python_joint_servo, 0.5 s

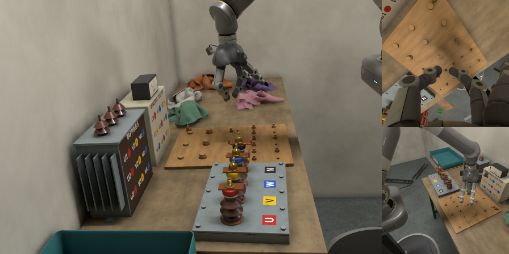R joints -38 40 -54 105 18 61 89, 592 -52 192, 1 -8 -100, -72 -69 5, 16, tips 0 -20 176, 30 125 157, 0 18 178, -30 125 157. Torso joints 798. Camera 546 1253 573, 14 -93 -35, -99 -11 -10
arm.servo_j([-0.661, 0.698, -0.943, 1.837, 0.316, 1.071, 1.549])
arm.gripper.move(0.016)
arm.move_thumb(0.000, -0.020, 0.176)
arm.move_index(0.030, 0.125, 0.157)
arm.move_middle(0.000, 0.018, 0.178)
arm.move_ring(-0.030, 0.125, 0.157)
torso.move(0.798)

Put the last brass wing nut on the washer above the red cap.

arm.servo_j([-0.419, 0.961, -0.922, 1.508, 0.421, 1.190, 1.715])
arm.move_thumb(0.000, -0.021, 0.176)
arm.move_middle(0.000, 0.019, 0.178)
